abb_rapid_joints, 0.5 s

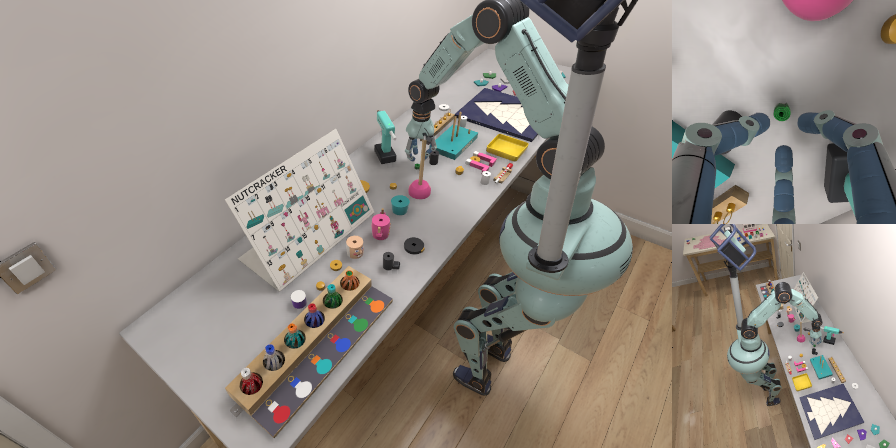R joints 10 31 108 3 34 -32, 454 -84 58, 0 1 -100, 95 32 0, 31, tips 0 -24 147, 20 11 146, -20 12 147. Torso joints 282. Base. Camera -180 1039 970, 49 -52 -70, -76 -64 -6
MoveAbsJ [10.3,31.3,107.9,3.3,33.6,-31.7], vmax, fine, tool0;
g_MoveTo 30.9;
Set_thumb [0.0,-23.6,146.7];
Set_index [20.2,11.5,146.5];
Set_middle [-20.5,11.7,146.8];
Set_torso [282.4];
Set_base [0.0,0.0,0.0];

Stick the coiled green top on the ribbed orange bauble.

MoveAbsJ [10.1,33.6,108.2,2.4,31.1,-31.2], vmax, fine, tool0;
g_MoveTo 31.3;
Set_thumb [0.0,-23.5,146.9];
Set_index [20.4,11.7,146.8];
Set_middle [-20.8,11.9,146.9];
Set_base [-0.1,0.2,0.0];
